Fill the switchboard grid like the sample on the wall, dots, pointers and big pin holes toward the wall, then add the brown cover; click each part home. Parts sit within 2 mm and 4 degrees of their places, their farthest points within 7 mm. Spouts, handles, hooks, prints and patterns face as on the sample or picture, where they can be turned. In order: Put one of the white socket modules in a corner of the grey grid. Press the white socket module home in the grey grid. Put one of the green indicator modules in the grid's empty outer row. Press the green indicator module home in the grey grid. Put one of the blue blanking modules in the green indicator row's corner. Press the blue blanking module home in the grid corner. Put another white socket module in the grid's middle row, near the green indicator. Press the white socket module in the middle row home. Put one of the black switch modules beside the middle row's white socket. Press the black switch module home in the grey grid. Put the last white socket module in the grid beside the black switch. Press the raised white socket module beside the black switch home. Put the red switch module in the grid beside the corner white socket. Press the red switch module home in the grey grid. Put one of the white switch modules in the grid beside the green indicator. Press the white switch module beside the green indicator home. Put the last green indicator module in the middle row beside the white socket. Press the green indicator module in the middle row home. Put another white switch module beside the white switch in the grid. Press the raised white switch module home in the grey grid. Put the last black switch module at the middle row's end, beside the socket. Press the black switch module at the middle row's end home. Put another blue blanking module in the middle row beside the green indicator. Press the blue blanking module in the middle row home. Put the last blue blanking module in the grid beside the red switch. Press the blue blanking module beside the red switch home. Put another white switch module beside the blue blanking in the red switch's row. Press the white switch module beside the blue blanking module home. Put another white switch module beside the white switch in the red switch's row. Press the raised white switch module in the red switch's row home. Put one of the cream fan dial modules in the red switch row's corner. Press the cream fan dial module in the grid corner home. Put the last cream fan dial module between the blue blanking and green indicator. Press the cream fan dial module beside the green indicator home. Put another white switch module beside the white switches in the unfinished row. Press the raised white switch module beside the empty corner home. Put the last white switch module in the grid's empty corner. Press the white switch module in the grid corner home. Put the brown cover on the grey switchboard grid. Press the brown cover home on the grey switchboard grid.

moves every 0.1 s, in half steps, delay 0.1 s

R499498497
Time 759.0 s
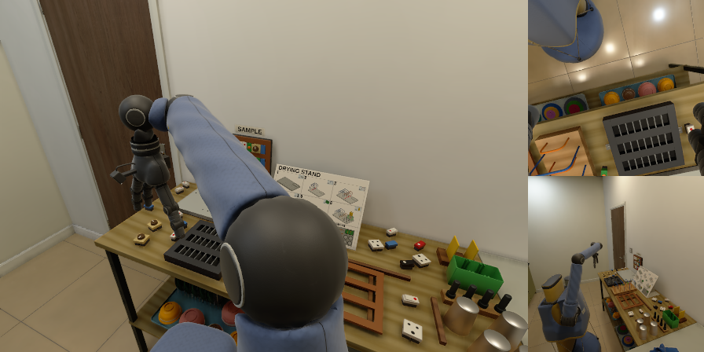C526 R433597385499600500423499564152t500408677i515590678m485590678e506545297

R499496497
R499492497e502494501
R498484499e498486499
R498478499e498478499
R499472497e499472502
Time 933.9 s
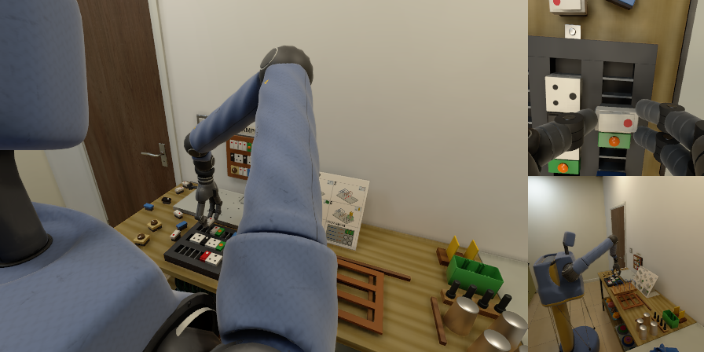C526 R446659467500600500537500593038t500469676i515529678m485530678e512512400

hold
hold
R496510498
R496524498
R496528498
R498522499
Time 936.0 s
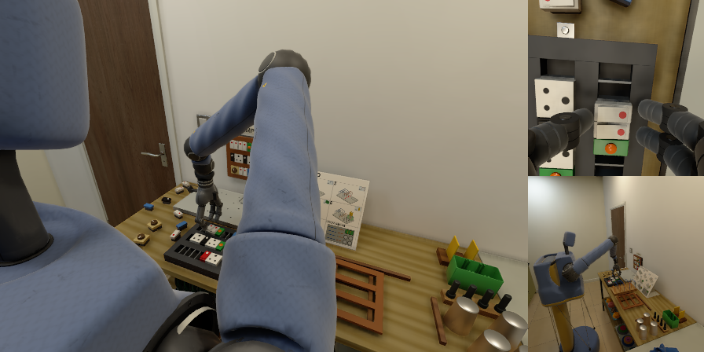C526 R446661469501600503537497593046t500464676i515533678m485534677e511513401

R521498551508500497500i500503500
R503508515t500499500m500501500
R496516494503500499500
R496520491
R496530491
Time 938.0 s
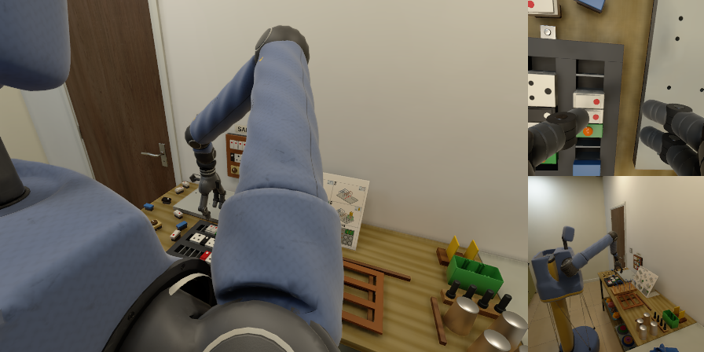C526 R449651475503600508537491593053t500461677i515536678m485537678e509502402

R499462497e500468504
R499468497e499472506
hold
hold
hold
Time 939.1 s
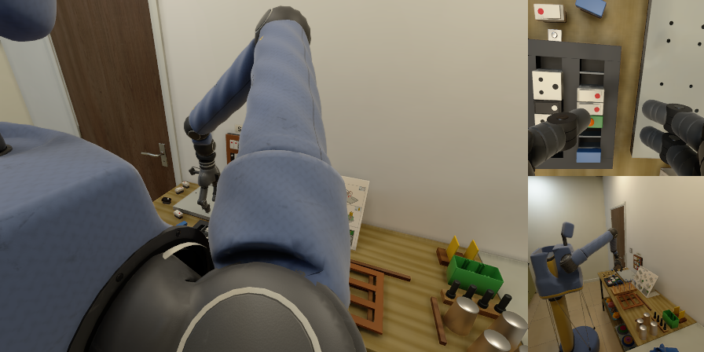C526 R449645476503600508537491593052t500462677i515536678m485537678e509494403

B500522494
B500528493
B500534492
B499540490
R498496499 B499546488
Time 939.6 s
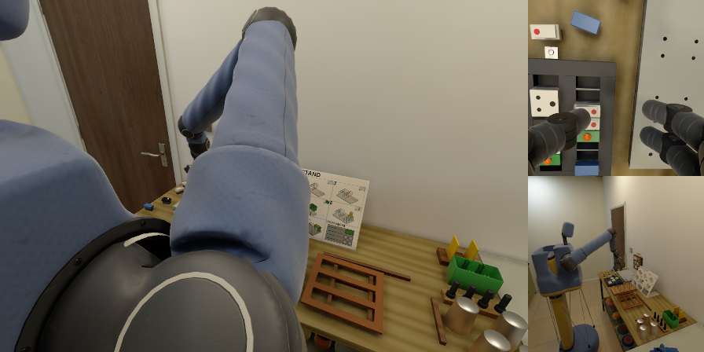C526 R442645480503600508539491592052t500462677i515536678m485537678e500494407

B500551487
B500556486
B500560485
B500564484
B500567483
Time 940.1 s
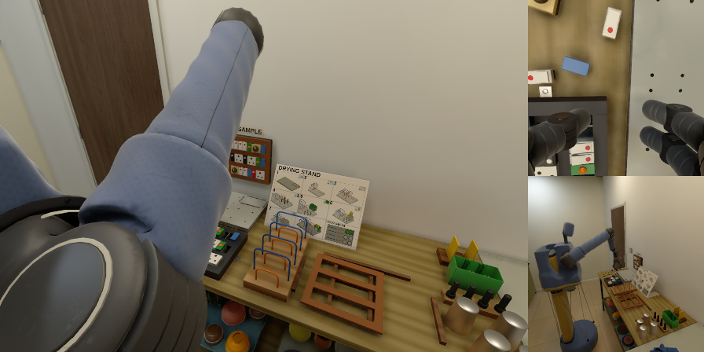C526 R427644491504600508543491590052t500462677i515536678m485537678e481494414

B500569482
B501572482
B501573481
B500574481
B500574481
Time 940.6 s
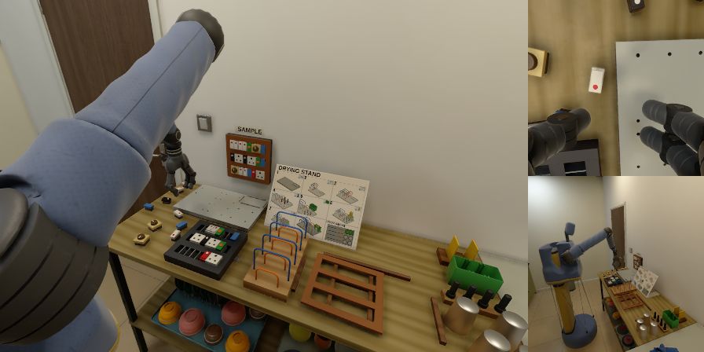C526 R407644506504600508549491587052t500462677i515536678m485537678e457494426

B500573482
B500572482
B500571482
B500568482
B500565483
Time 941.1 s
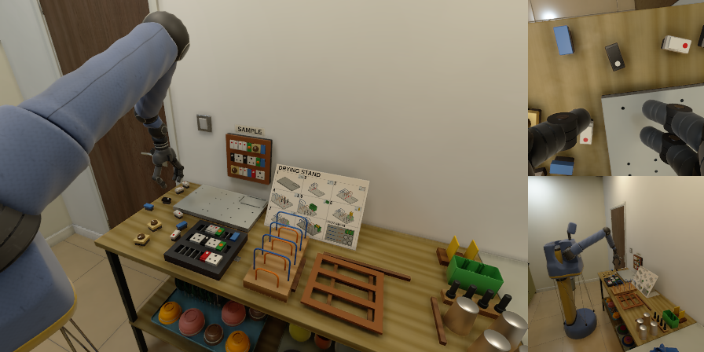C526 R388644523505600507554491583052t500462677i515536678m485537678e432494440

B500562485
B500558486
B500553487
B500548487
B500543489
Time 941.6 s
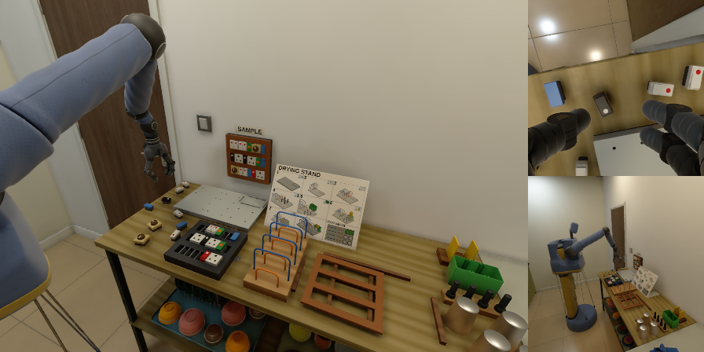C526 R372645539505600507559491580052t500462677i515536678m485537678e412494453

B500537491
B500531492
B500524493
B500518495
B500511497
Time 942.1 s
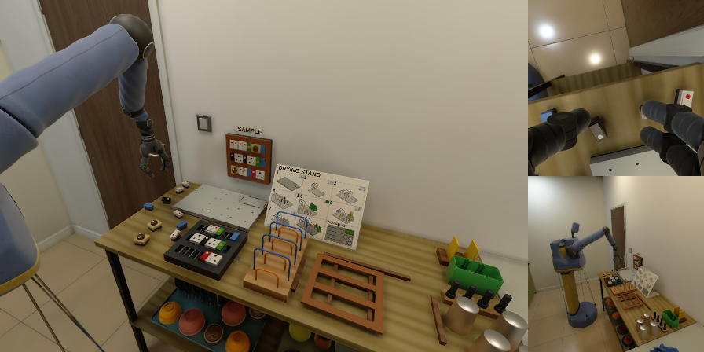C526 R364645549505600507562491578052t500462677i515536678m485537678e400494462

hold
hold
hold
R505470487500506500500t500492500i500509501m500508500
R510452476499512502500
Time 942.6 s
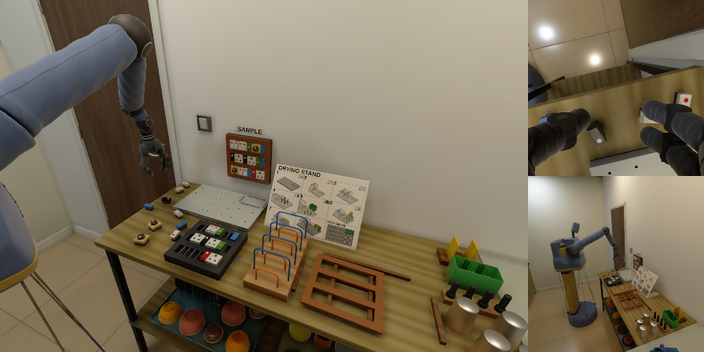C526 R363644549505600507562491578052t500462677i515536678m485537678e399494462

R522480462498522504500i500508500
R533530454497532505500
R538560452495536504500t500498500
R539566455495536504500t500499500
R533568456495536504500
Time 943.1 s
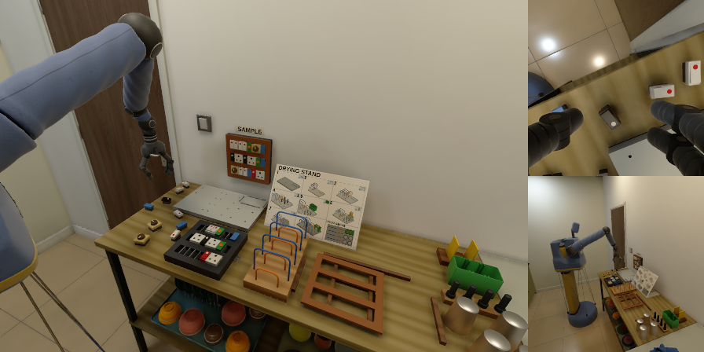C526 R371647539503600504580495560068t500454677i515545678m485544678e414497458

R527568460495536504500
R520568470496534503500
R510562480496536503500
R504538493497560501500
R499514497498588499500
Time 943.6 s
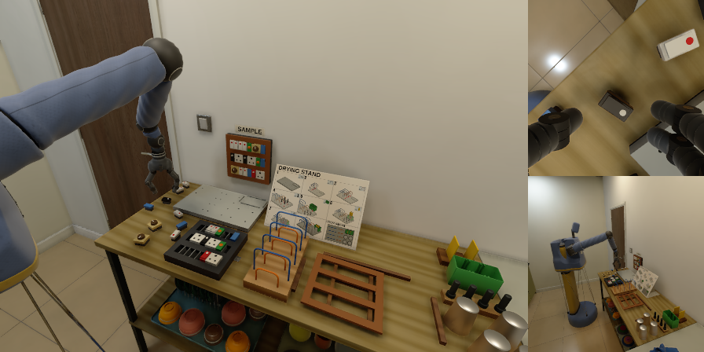C526 R377663531500600500594500535069t500454677i515545678m485545678e423509458

R497500501499604497500
R498498499499608497500e532550494
R496498500501608498500
R496498500499608497500
R496498498498608499500
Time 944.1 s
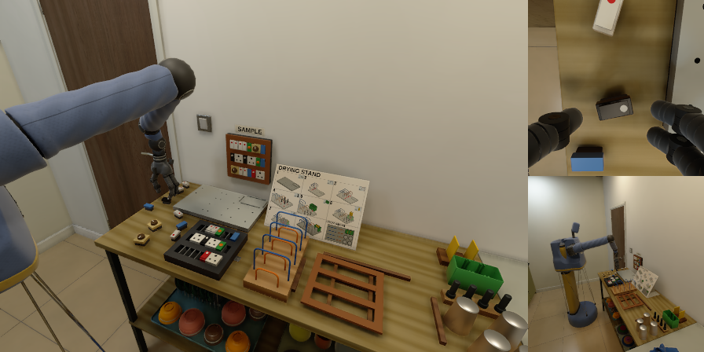C526 R377665531500600500586500449069t500454677i515545678m485545678e432522456

R497498501498606499500e521544495
R498500499499606497500
R496498500499606497500
R496498500498606499500
R497498501498604499500
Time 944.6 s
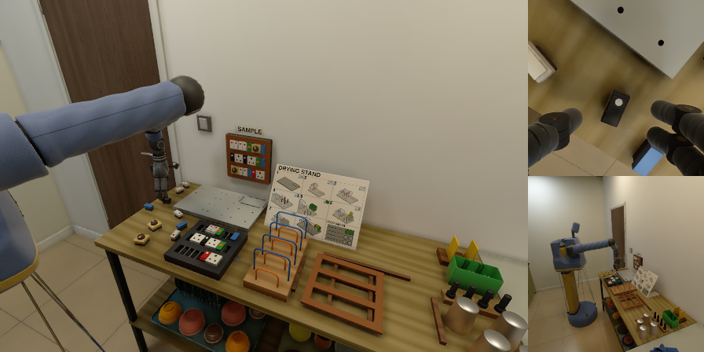C526 R377665531500600500507500400069t500454677i515545678m485545678e438534454

R498500499499602497500e511542497
R496500498499602497500
R496498500498602499500
R496498500498602499500
R498498499499604497500
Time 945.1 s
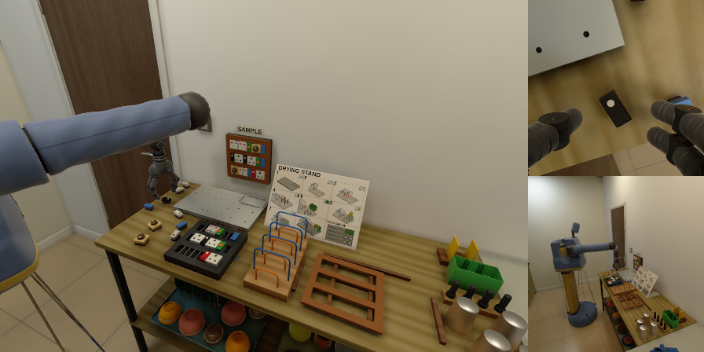C526 R377665531500600500424499435069t500454677i515545678m485545678e442545452

R498498499499602497500e505534498
R497498501498600499500
R497498501498572499500
R496500498500534500500
hold
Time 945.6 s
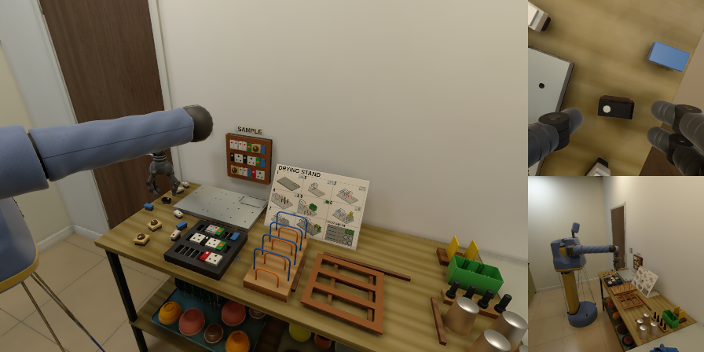C526 R377665531499600499401500514069t500454677i515545678m485545678e443554451

hold
hold
hold
R497498501
R496498503
hold
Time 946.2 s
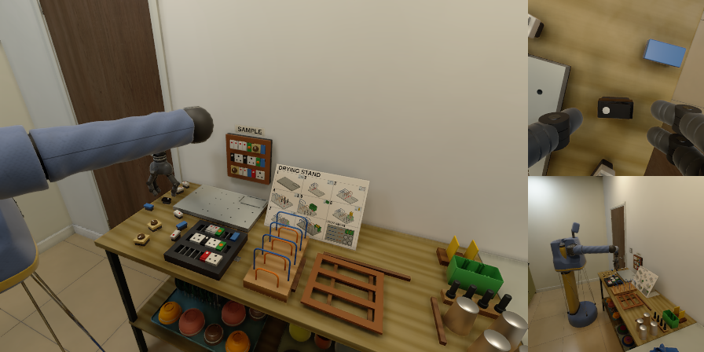C526 R377665531499600500402499518069t500454677i515545678m485545678e444555451

hold
hold
R497514496t500505500i500495500m500495500
R497528496501498498500
R499534497t500505500m500495500
R497526501500498500500t500505500i500495500m500495500
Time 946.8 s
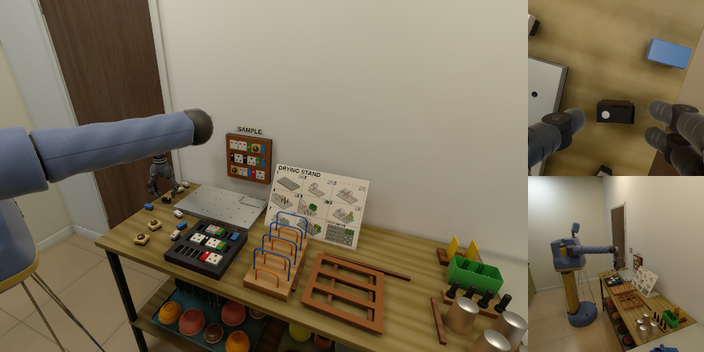C526 R377669531500600500401500517061t500457677i515542678m485541678e443557451

R496518498t500505500i500495500m500495500
R496510498t500505500i500495500m500495500
R498504499t500505500i500495500m500494500
Rt500505500i500495500m500494500e477416519
Rt500505500i500495500m500494500e477414519
